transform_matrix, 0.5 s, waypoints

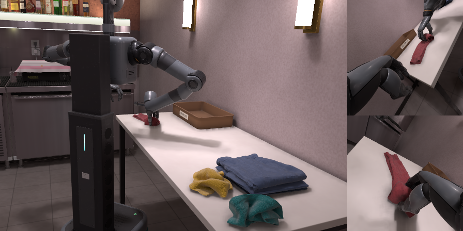R 325 -125 822, 12 4 -99, 95 28 13, 26, tips 17 24 124, 25 67 125, 6 67 125, -14 66 121. L 453 228 904, 6 -19 -98, -28 94 -20, 28, tips 17 -25 124, 26 -69 125, 6 -69 124, -15 -69 121. Base. Camera -1388 -1015 1367, 89 38 -25, 40 -91 4
right matrix: -0.279 0.953 0.120 0.325 0.960 0.276 0.040 -0.125 0.005 0.126 -0.992 0.822; gripper: 0.026; thumb: 0.017 0.024 0.124; index: 0.025 0.067 0.125; middle: 0.006 0.067 0.125; ring: -0.014 0.066 0.121
left matrix: -0.959 -0.277 0.061 0.453 -0.284 0.939 -0.194 0.228 -0.003 -0.203 -0.979 0.904; gripper: 0.028; thumb: 0.017 -0.025 0.124; index: 0.026 -0.069 0.125; middle: 0.006 -0.069 0.124; ring: -0.015 -0.069 0.121
base: 0.000 0.000 0.000

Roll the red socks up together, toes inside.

right matrix: -0.286 0.957 0.043 0.332 0.958 0.285 0.014 -0.123 0.002 0.045 -0.999 0.824; gripper: 0.000; thumb: 0.018 0.043 0.119; index: 0.024 0.056 0.122; middle: 0.006 0.061 0.123; ring: -0.013 0.059 0.121
left index: 0.025 -0.069 0.125; middle: 0.006 -0.069 0.125; ring: -0.014 -0.069 0.121
